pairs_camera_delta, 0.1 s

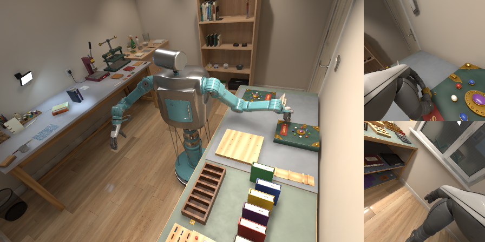R -433 150 1325, 15 76 63, -37 64 -68, 96, tips 15 -12 123, 21 106 124, 4 106 125. L 739 -6 1299, 44 79 42, -58 61 -54, 6, tips 18 -31 107, 18 -61 108, 6 -44 67. Base. Camera 1014, -15 -76 -63

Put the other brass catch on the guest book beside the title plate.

R: position x=+0 y=+0 z=+0 | L: position x=+3 y=+2 z=+4 rotation rx=-0.7 ry=-6.9 rz=-5.3 grip=-3 thumb thumb_x=+0 thumb_y=-2 thumb_z=-1 index index_x=+1 index_y=+4 index_z=-2 middle middle_x=+0 middle_y=+0 middle_z=+0 | base forward=+0 left=+0 turn_left=+0.0
